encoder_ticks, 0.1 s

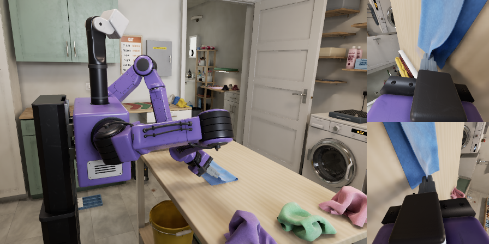R joints 109 34 53 130 -123 -86 48, 498 -94 881, 78 2 -63, 63 3 78, 2. L joints 142 -10 30 126 -104 -60 72, 496 119 882, 75 23 -62, -63 -1 -78, 2. Torso joints 697. Base. Camera -8 -959 1357, 37 90 -24, 93 -37 2
3290,2435,2657,3525,643,1074,2595,2,3660,1938,2387,3486,866,1364,2867,2,697,0,0,2048

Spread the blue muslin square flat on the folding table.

3251,2420,2633,3537,571,1016,2674,0,3604,1929,2390,3497,832,1257,2979,0,698,0,0,2048
